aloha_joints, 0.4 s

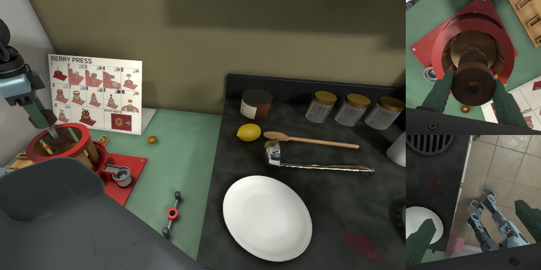R joints 139 58 -75 117 -57 115 -72, 349 -276 1226, 0 0 -100, -64 -76 -1, 110. L joints -40 72 85 108 -92 114 -23, 263 609 1064, 0 0 -100, 39 92 0, 52. Torso joints 451. Base. Head 33 43. Camera 157 45 1371, 61 40 -68, 54 -84 0
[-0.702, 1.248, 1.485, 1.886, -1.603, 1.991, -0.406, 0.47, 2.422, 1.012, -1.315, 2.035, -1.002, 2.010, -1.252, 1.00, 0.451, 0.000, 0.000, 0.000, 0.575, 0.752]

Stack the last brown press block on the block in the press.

[-0.717, 1.210, 1.406, 1.911, -1.637, 1.902, -0.416, 0.38, 2.422, 1.012, -1.315, 2.036, -1.002, 2.010, -1.251, 1.00, 0.451, 0.000, 0.000, 0.000, 0.574, 0.752]
